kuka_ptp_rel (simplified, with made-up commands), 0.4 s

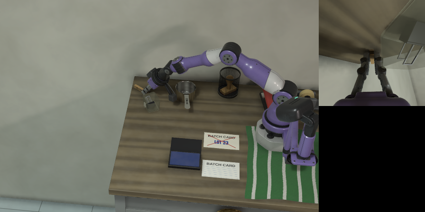R joints 15 55 71 11 20 -168, 496 -188 18, 46 -32 -83, 57 82 0, 9. Camera 295 1417 1358, 7 -75 -66, -99 -11 1

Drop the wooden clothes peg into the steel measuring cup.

PTP_REL {A1 0.40, A2 -3.83, A3 -0.16, A4 -0.55, A5 6.17, A6 0.15}
GRIP(5.9)
